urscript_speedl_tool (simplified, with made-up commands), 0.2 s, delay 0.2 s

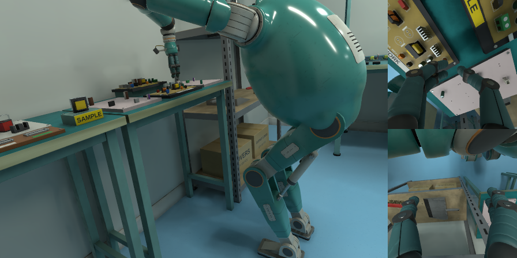R 369 -87 1343, 0 100 1, -62 1 -79, 126, tips 0 -75 146, 12 74 147, -12 74 147. L -104 73 1180, 0 100 0, -32 0 95, 16, tips 0 17 146, 12 -16 146, -12 -16 147. Base. Camera 949, -4 29 96, 99 12 0

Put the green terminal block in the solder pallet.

right: speedl(in_tool([0.000, 0.000, 0.000, 0.00, 0.00, 0.00]), a=5)
right: rq_move(0)
right: set_thumb([0.000, 0.000, 0.000])
right: set_index([0.000, 0.000, 0.000])
right: set_middle([0.000, 0.000, 0.000])
left: speedl(in_tool([-0.168, 0.181, 0.022, -0.02, 0.01, -0.31]), a=5)
left: rq_move(222)
left: set_thumb([0.000, 0.000, 0.000])
left: set_index([0.000, 0.000, 0.000])
left: set_middle([0.000, 0.000, 0.000])
set_base([0.000, 0.000, 0.00])
